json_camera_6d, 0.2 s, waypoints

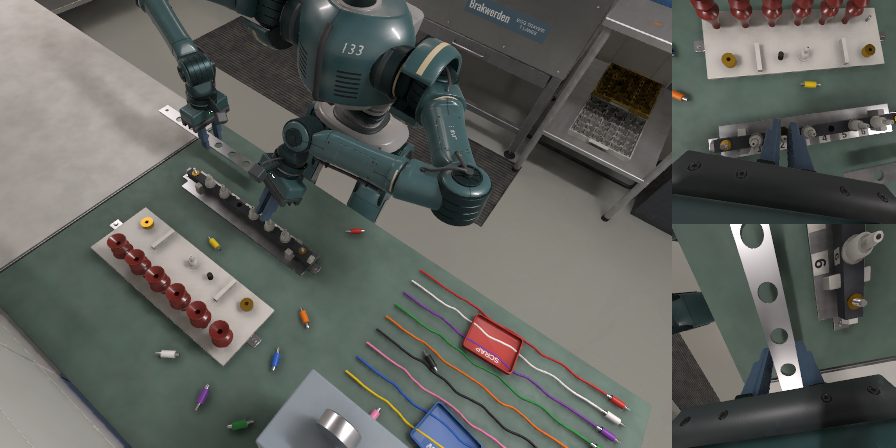R -324 -220 1054, -9 56 82, -60 63 -49, 31. L -155 -25 869, -46 68 57, -54 -72 43, 10. Base. Camera 834, 9 -57 -82
{"right": {"position": [-0.324, -0.220, 1.054], "rotation": [0.793, 0.538, -0.285, -0.602, 0.626, -0.495], "gripper": 0.031}, "left": {"position": [-0.155, -0.025, 0.869], "rotation": [-0.705, 0.118, -0.700, -0.543, -0.724, 0.425], "gripper": 0.010}, "base": [0.000, 0.000, 0.000]}

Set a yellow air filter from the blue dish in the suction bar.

{"right": {"position": [-0.324, -0.220, 1.054], "rotation": [0.795, 0.535, -0.287, -0.601, 0.628, -0.494], "gripper": 0.000}, "left": {"position": [-0.215, -0.078, 0.909], "rotation": [-0.762, -0.028, -0.647, -0.388, -0.780, 0.491], "gripper": 0.000}, "base": [0.000, 0.000, 0.000]}
